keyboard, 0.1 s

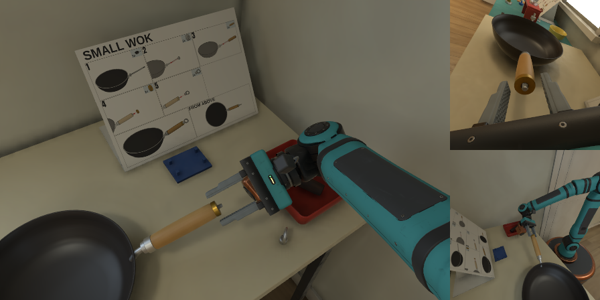R 4 520 334, -87 34 -36, -49 -56 67, 46. Camera 657, 2 74 67, 100 -3 0

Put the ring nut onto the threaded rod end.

> d2 r1 w1
